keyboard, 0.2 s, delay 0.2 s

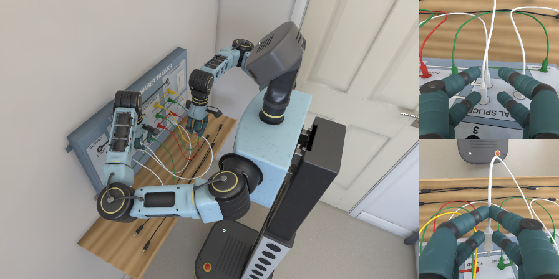R -17 714 700, -6 99 -12, -44 -14 -89, 0, tips 19 -6 131, 19 5 132, -19 10 131, -19 -12 131. L -223 715 637, 0 99 15, -45 14 -88, 20, tips 18 19 131, 19 -18 131, -19 -18 131, -19 19 131. Base. Camera 1016, 3 74 68, 100 -5 0

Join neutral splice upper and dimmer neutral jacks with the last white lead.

R> a34 f6 s8 L> d5 r5 s19 x1
